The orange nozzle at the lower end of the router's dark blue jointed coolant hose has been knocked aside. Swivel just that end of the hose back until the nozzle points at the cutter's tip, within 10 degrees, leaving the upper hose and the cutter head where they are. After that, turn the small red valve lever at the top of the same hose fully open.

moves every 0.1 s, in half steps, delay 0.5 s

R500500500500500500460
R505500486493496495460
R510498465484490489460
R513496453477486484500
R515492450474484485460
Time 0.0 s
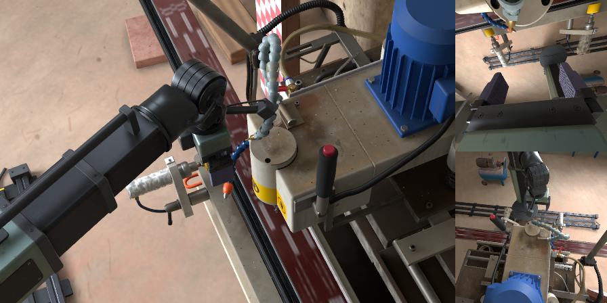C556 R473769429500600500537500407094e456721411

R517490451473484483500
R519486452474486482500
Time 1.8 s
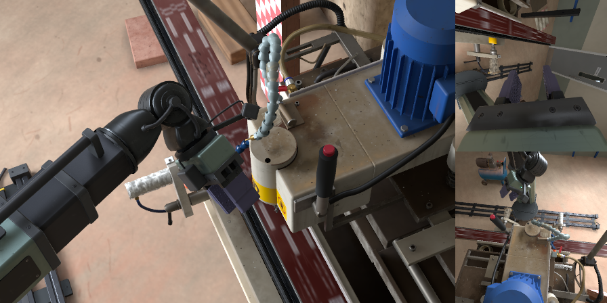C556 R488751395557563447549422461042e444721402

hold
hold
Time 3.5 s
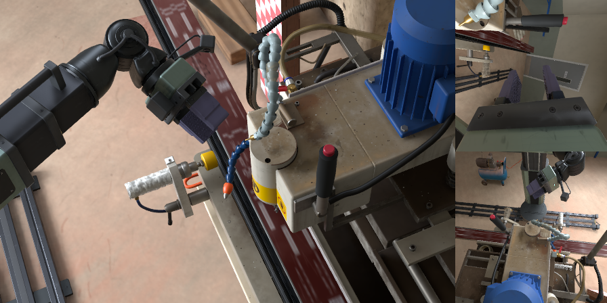C556 R477741427570543443542411484042e427720433

B500520500
hold
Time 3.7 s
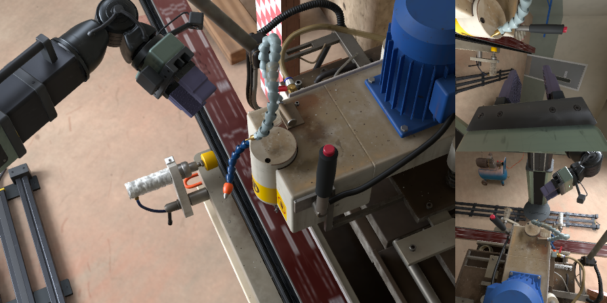C556 R472741440570543443542411484042e422720446

hold
hold
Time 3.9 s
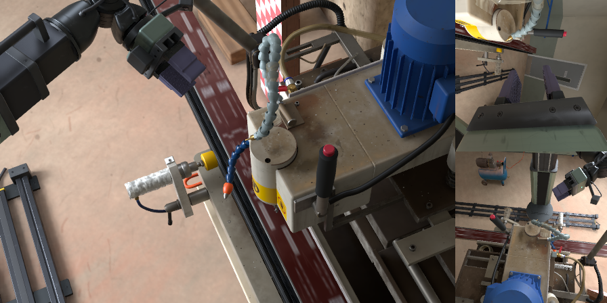C556 R468741450570543443542410484042e418720456

hold
hold
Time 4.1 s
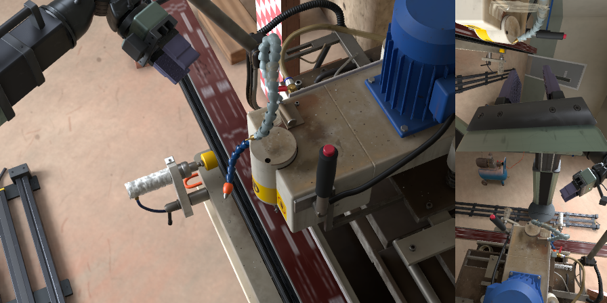C556 R465741456570543443542410484042e415720463

hold
hold
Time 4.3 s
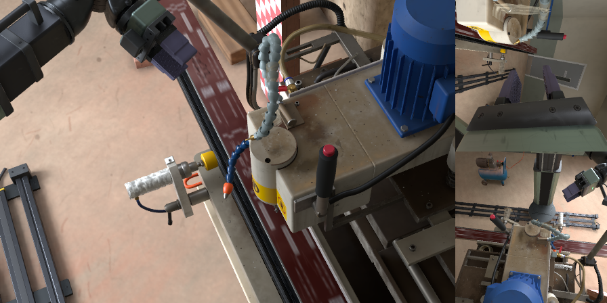C556 R465741457570543443542410484042e414720465

R500502500
R500508500e500508500
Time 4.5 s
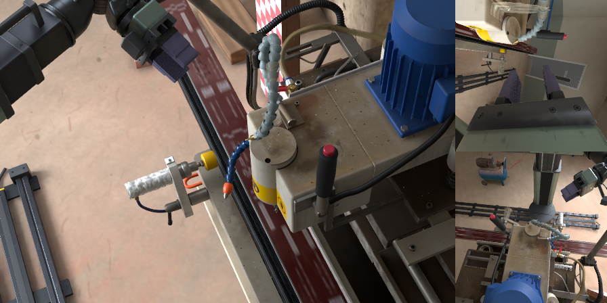C556 R465741456570543443542411484042e415720465

R500514500e500516500
R500522500e500524500
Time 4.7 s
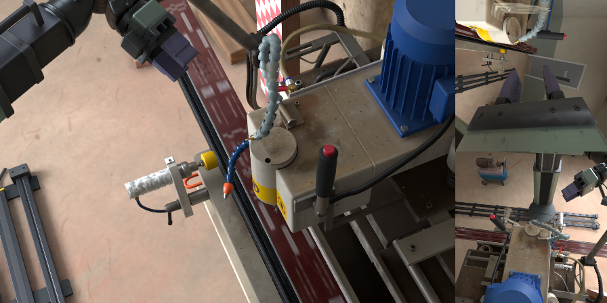C556 R465741456570543443542411484042e415720465

R500530500e500530500
R500538500e500538500
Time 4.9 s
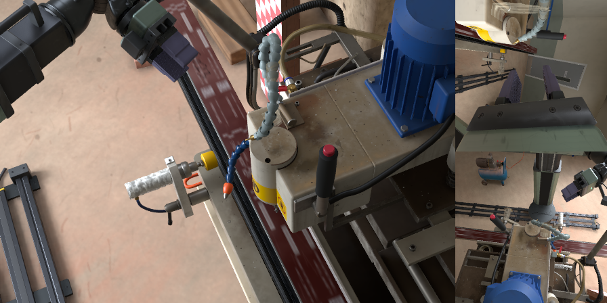C556 R465741456570543443542411484042e415720465

R500544500e500542500
R500552500e501544498
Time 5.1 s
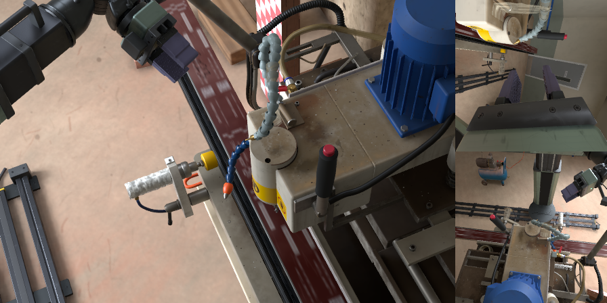C556 R465742456570543443542411484042e415721465

R500558500e503544499
R500554500e501544498
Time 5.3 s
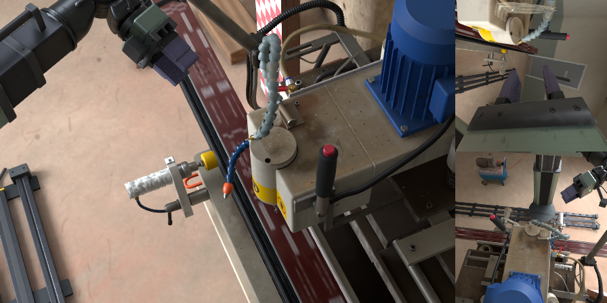C556 R465745456570543443542411484042e415723465

R500552500e500544500
R500548500e500544500
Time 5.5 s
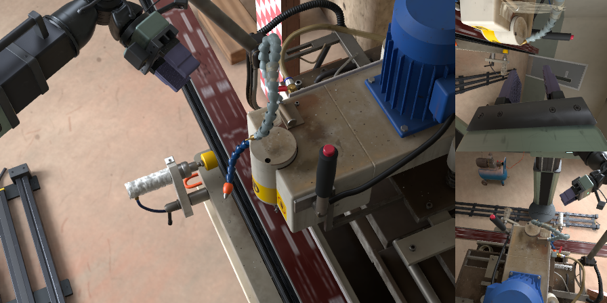C556 R465750456570543443542411484042e415727465

R500550500e500544500
R500550500e500544500
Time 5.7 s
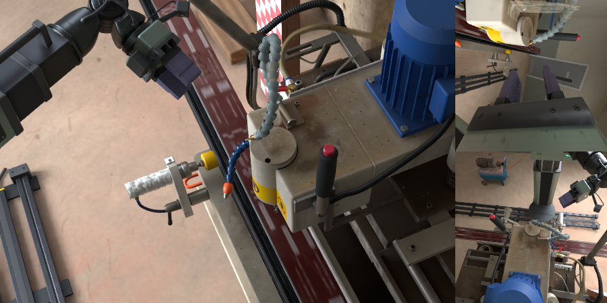C556 R465755456570544444543411483042e415732465

R500550500e500544500
R500550500e500544500
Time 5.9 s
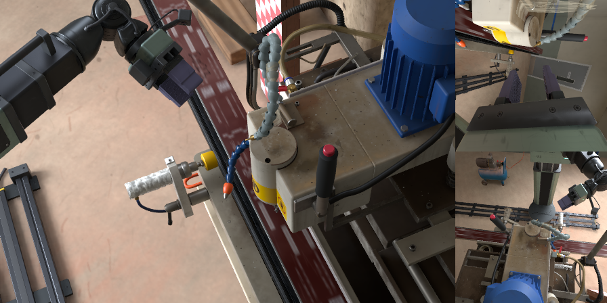C556 R465760456570545444543411483042e415737465

R500550500e500544500
R500550500e500544500
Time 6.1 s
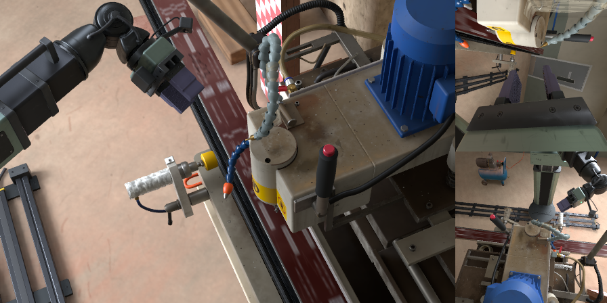C556 R465765456570544444543411483042e415742465

R500552500e500544500
R500552500e500544500
